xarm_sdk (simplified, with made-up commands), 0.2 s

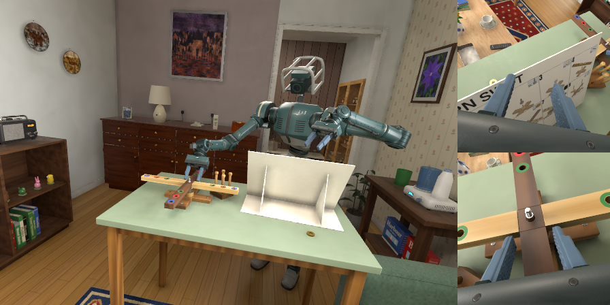R 715 -190 865, 67 38 -64, 50 -87 0, 52. L 472 267 1096, 74 -20 -64, -26 -97 1, 50. Base. Camera 1426 570 1264, -77 -60 -24, -63 77 9
right.set_servo_cartesian([715.2, -190.0, 865.2, -179.9, -50.2, 29.7])
right.set_gripper_position(399)
left.set_servo_cartesian([471.6, 267.0, 1096.3, 179.4, -49.9, -14.7])
left.set_gripper_position(388)
base.move(0.0, 0.0, 0.0)

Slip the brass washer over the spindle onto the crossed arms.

right.set_servo_cartesian([709.2, -193.3, 893.0, -179.9, -50.2, 29.6])
left.set_servo_cartesian([499.1, 247.9, 1120.5, 179.2, -50.4, -19.9])
base.move(0.0, -0.2, 0.0)
